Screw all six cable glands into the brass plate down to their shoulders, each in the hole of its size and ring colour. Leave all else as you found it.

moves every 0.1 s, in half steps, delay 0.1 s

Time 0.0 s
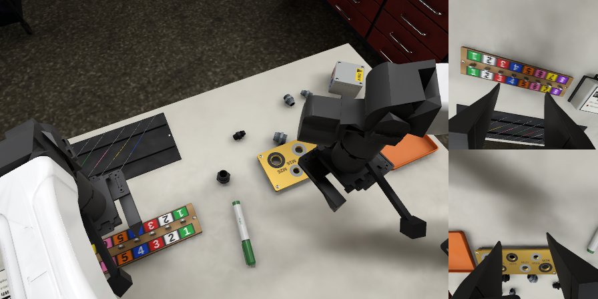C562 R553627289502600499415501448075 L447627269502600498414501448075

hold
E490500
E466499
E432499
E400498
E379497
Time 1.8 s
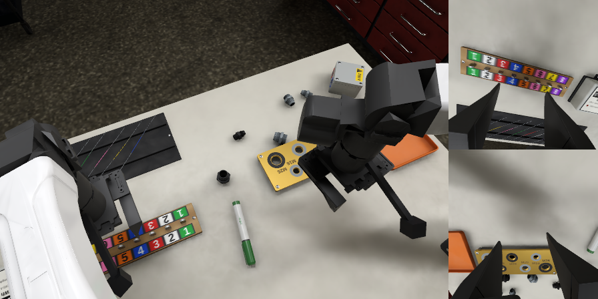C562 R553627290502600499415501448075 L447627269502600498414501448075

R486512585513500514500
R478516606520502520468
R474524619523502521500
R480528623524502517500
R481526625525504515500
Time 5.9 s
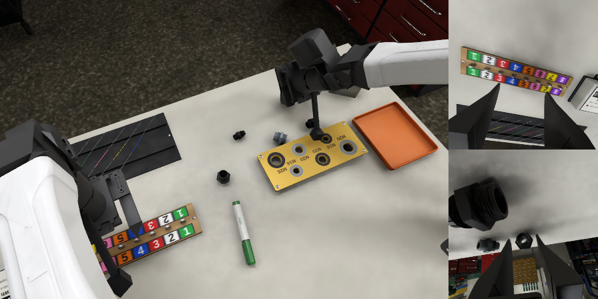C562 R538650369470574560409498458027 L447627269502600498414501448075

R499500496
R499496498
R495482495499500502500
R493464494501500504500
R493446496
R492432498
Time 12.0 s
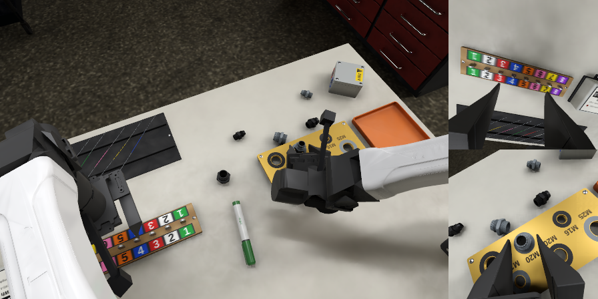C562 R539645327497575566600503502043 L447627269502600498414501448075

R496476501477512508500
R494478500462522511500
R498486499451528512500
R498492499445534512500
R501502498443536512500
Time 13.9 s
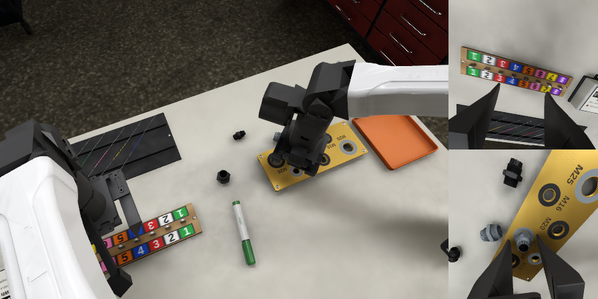C562 R539645326498600499589502455041 L447627269502600498414501448075

R502504501502500501470
R501504502500508500500
R503512505498546499500
R503518503497590497500
R501520502497618497500
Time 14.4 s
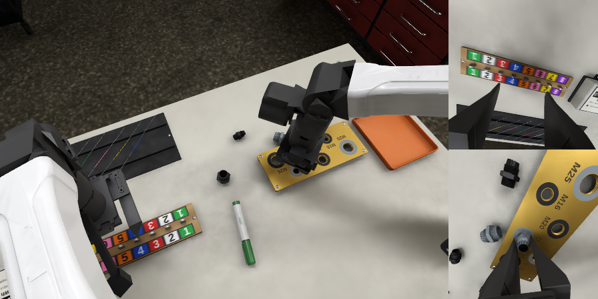C562 R539645327497600500580502439023 L447627269502600498414501448075

R502520501495622497500
R502518501494624498500
R502518501495624497500
R502518501495624497500
R500516500493622496500
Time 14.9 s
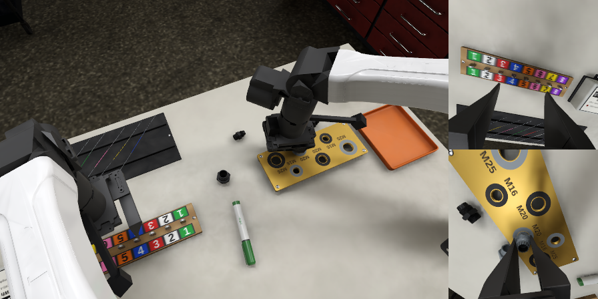C562 R539645327496600500500500400023 L447627269502600498414501448075

R500510500494622498500
R500504500494622500500
R500504500493622502500
R500504500493622502500
R500504500493622502500
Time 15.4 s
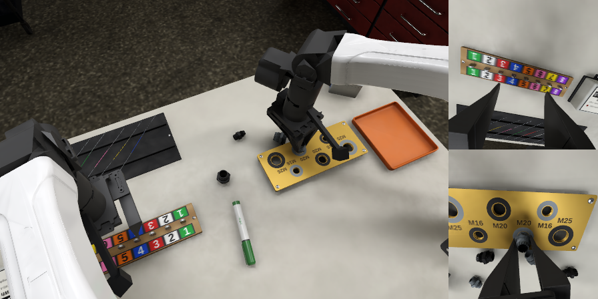C562 R539645327496600501410497458023 L447627269502600498414501448075

R500504500493624502500
R500504500493622502500
R500504500493620502500
R497506497493618502500
R496506493495610503500
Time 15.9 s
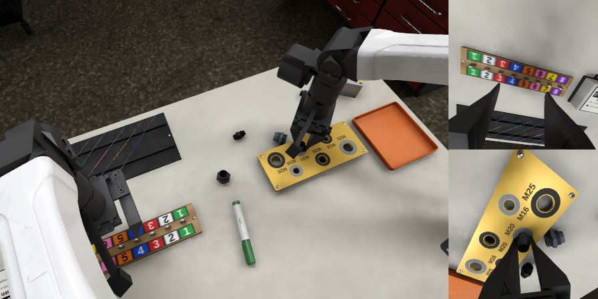C562 R539645327497600501417497556023 L447627269502600498414501448075

R499506498496574501500
R499506502498532499518
hold
hold
hold
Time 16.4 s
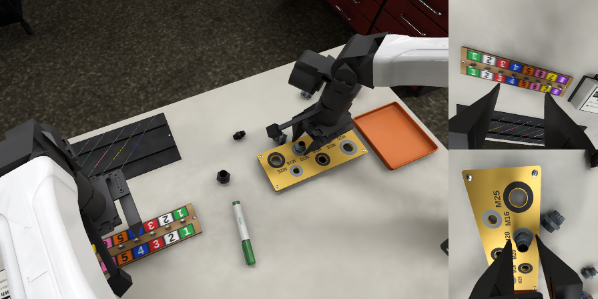C562 R539645327497600500448498585041 L447627269502600498414501448075

R500504500500494500500
R499504502500454500500
R498502499500410500500
R496502501502384501500
R497502497502376501500
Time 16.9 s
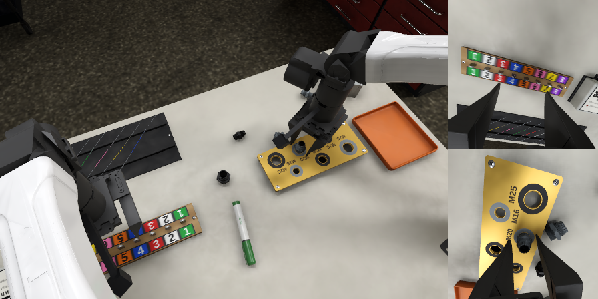C562 R539645326497600500413498550041 L447627269502600498414501448075

R500504500502376501500
R500506500502378499500
R499508498502378499500
R499508496502378499500
R501508498502376499500
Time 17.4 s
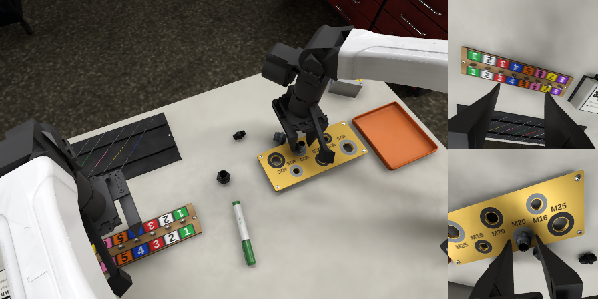C562 R539645326497600500413497450041 L447627269502600498414501448075

R500506500502376499500
R498500501504378499500
R498494501506378502500
R498494501506378502500
R500494500506378502500
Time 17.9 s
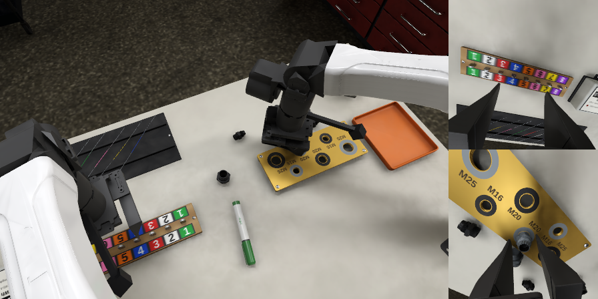C562 R539645327497600500500500400041 L447627269502600498414501448075

R501490498506378502500
R498488499506378502500
R498488499506378502500
R498492499506376502500
R499494502505378503500
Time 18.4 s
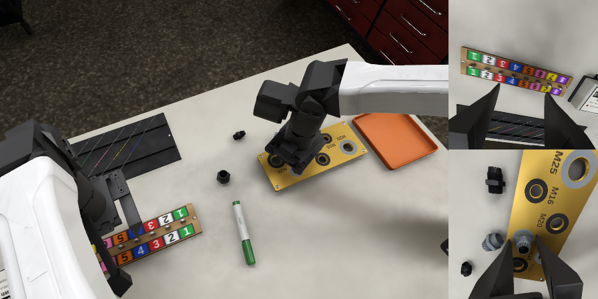C562 R539645326498600500586502450041 L447627269502600498414501448075

R501494504503386503500
R500492500503424503500
hold
hold
R501494502499500502500
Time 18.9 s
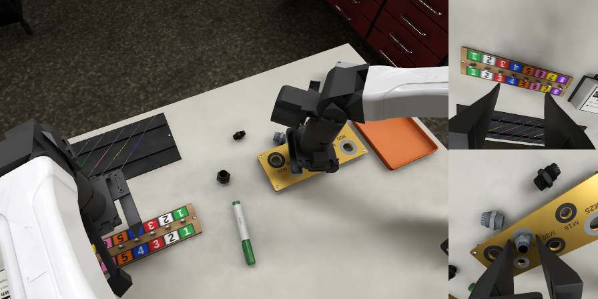C562 R539645327497600500600503502041 L447627269502600498414501448075

hold
R501492502499500502460
R500494500
R498496499500500500500
hold
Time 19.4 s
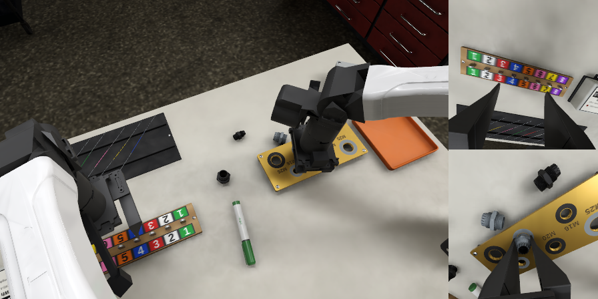C562 R539646327497600500600503502023 L447627269502600498414501448075

R500496500500508500500
R498502499501546498500
R500506500499592498500
R501506502497620497500
R503506505497624497500
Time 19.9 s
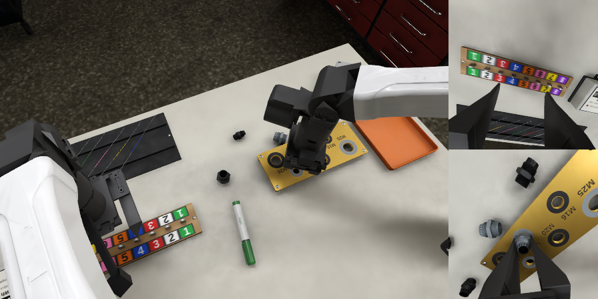C562 R539646327497600500589502454023 L447627269502600498414501448075

R501506502497624497500
R500506500496624499500
R500506500496622499500
R498506501496624499500
R498504501494624498500
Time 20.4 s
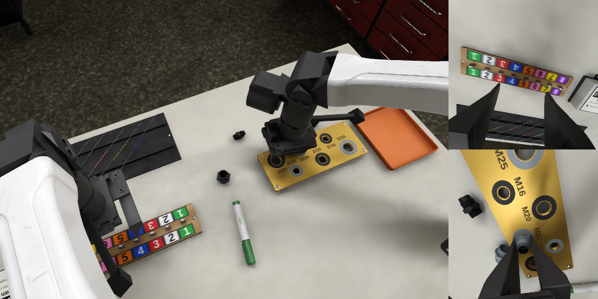C562 R539646327497600500514500401023 L447627269502600498414501448075

R498504499494624498500
R498498501496622501500
R498492501497624503500
R498490501497624505500
R499492502497624505500
